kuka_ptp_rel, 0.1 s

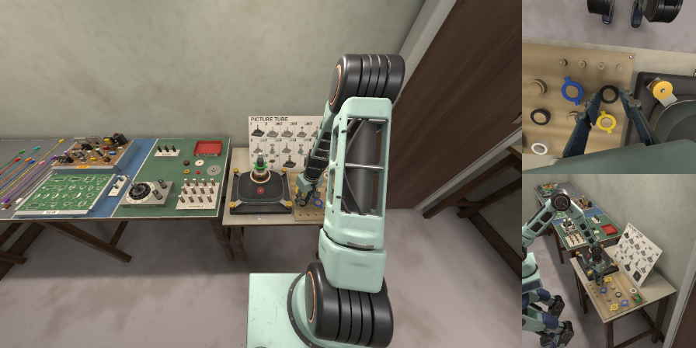R joints 7 44 -3 115 6 21 -36, 454 -69 31, 0 0 -100, -36 93 0, 42. Torso joints 327. Base. Camera -2 135 752, 66 0 -75, 0 -100 0

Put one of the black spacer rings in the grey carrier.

PTP_REL {A1 -0.03, A2 -0.38, A3 -0.04, A4 0.12, A5 -0.03, A6 0.25, A7 0.02}
GRIP(39.2)
